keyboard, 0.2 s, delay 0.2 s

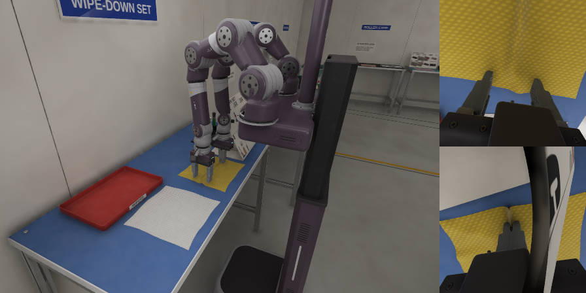R 27 595 1060, 0 100 0, 87 0 -49, 2. L -62 583 892, -1 100 1, 87 1 -49, 62. Base. Camera 608, 1 44 90, 100 -2 0

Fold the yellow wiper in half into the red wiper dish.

R> x2 L> d2 f6 w1
